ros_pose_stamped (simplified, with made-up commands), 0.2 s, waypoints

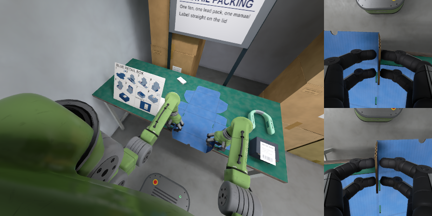R 456 -139 54, -13 19 -97, 0 98 19, 5, tips 18 -11 131, 18 11 131, -18 11 131, -18 -11 130. L 456 115 55, -13 -19 -97, 0 98 -19, 5, tips 18 11 130, 18 -11 131, -18 -11 131, -18 11 130. Base. Camera 98 32 794, 52 26 -81, 44 -90 0
right_pose: {position: {x: 0.4559, y: -0.1390, z: 0.0539}, orientation: {x: 0.007, y: -0.993, z: -0.097, w: 0.064}}
right_gripper: {position: 0.0055}
right_thumb: {thumb_x: 0.0184, thumb_y: -0.0109, thumb_z: 0.1305}
right_index: {index_x: 0.0184, index_y: 0.0106, index_z: 0.1305}
right_middle: {middle_x: -0.0184, middle_y: 0.0111, middle_z: 0.1306}
right_ring: {ring_x: -0.0184, ring_y: -0.0113, ring_z: 0.1303}
left_pose: {position: {x: 0.4557, y: 0.1151, z: 0.0549}, orientation: {x: -0.007, y: -0.993, z: 0.097, w: 0.064}}
left_gripper: {position: 0.0052}
left_thumb: {thumb_x: 0.0184, thumb_y: 0.0106, thumb_z: 0.1304}
left_index: {index_x: 0.0184, index_y: -0.0106, index_z: 0.1308}
left_middle: {middle_x: -0.0184, middle_y: -0.0106, middle_z: 0.1308}
left_ring: {ring_x: -0.0184, ring_y: 0.0111, ring_z: 0.1303}
base: {forward: 0.0000, left: 0.0000, turn_left: 0.000}

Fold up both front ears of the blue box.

right_pose: {position: {x: 0.4558, y: -0.1389, z: 0.0538}, orientation: {x: 0.007, y: -0.993, z: -0.097, w: 0.064}}
right_gripper: {position: 0.0005}
right_thumb: {thumb_x: 0.0184, thumb_y: -0.0079, thumb_z: 0.1305}
right_index: {index_x: 0.0184, index_y: 0.0055, index_z: 0.1305}
right_middle: {middle_x: -0.0184, middle_y: 0.0061, middle_z: 0.1306}
right_ring: {ring_x: -0.0184, ring_y: -0.0063, ring_z: 0.1303}
left_pose: {position: {x: 0.4557, y: 0.1151, z: 0.0548}, orientation: {x: -0.007, y: -0.993, z: 0.097, w: 0.064}}
left_gripper: {position: 0.0004}
left_thumb: {thumb_x: 0.0184, thumb_y: 0.0076, thumb_z: 0.1304}
left_index: {index_x: 0.0184, index_y: -0.0056, index_z: 0.1308}
left_middle: {middle_x: -0.0184, middle_y: -0.0056, middle_z: 0.1308}
left_ring: {ring_x: -0.0184, ring_y: 0.0061, ring_z: 0.1303}
base: {forward: 0.0000, left: 0.0001, turn_left: 0.000}
